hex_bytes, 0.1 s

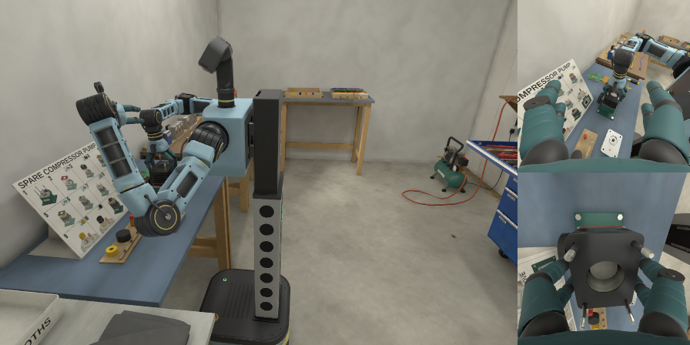R -409 526 1188, 9 100 -2, 99 -9 -11, 75, tips 18 -45 132, 19 47 132, -19 46 132, -19 -45 132. L -439 247 930, -22 36 91, 94 -16 30, 112, tips 19 66 131, 19 -66 131, -19 -66 131, -19 66 131. Base. Camera 667, 0 42 91, 100 0 0

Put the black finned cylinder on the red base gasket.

8027FE81E80080080074D800800800800800800800800800800800800800800800800800800000800800800800800800800800800800800800800800800
